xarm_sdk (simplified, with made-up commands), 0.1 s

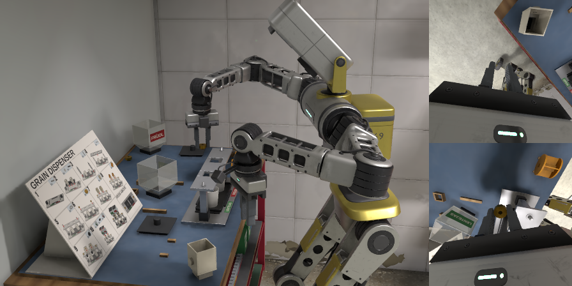R 430 -270 935, 1 0 -100, -99 -16 -1, 27. L 343 369 976, 0 0 -100, 28 -96 0, 24. Base. Camera 484 1582 1628, -5 -94 -35, -100 6 -3
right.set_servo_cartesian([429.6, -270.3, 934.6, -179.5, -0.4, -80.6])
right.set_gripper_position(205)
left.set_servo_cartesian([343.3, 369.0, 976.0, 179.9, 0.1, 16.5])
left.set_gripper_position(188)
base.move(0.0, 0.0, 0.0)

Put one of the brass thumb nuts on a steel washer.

right.set_servo_cartesian([397.3, -259.4, 957.6, -179.8, 0.0, -63.6])
right.set_gripper_position(0)
left.set_servo_cartesian([343.3, 369.1, 975.8, 179.9, 0.1, 16.5])
